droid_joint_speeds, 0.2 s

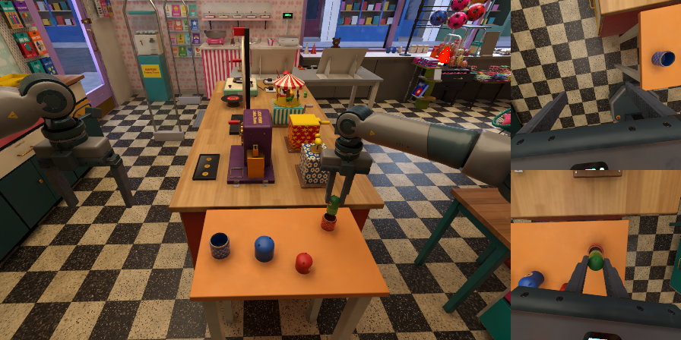R joints 90 36 -93 82 -90 87 -125, 698 -247 126, 0 0 -100, -15 -99 0, 32. L joints 96 59 -84 104 -85 100 -134, 576 375 230, 0 0 -100, 0 -100 0, 128. Torso joints 688. Base. Camera 144 1 630, 82 0 -58, 0 -100 0

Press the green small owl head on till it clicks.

[-0.05, -0.01, -0.01, -0.01, -0.03, -0.05, 0.00, 0.84, 0.00, 0.00, 0.00, 0.00, 0.00, 0.00, 0.00, 0.00, 0.000, 0.000, 0.000, 0.00]
